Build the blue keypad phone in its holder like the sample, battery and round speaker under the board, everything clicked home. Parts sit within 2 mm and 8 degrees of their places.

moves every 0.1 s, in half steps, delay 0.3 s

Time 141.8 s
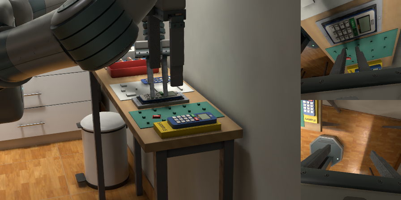C520 R503579501500600500529500404128e475536425 L501630612503592462600500509029e442555704

L489520435512516499500
L492514461507510499500
L493512481
L496510494
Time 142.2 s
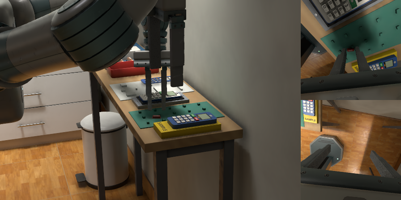C520 R503579501500600500529500404128e475536425 L498634595498596472600500495029e457552689

L498510499
L498508499
hold
hold
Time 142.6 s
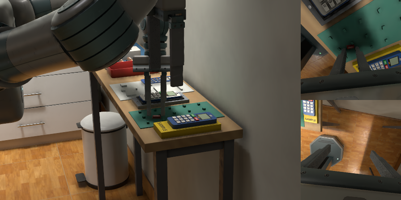C520 R503579501500600500529500404128e475536425 L498636592498597474600500492029e461553683

hold
hold
hold
hold
L496498503
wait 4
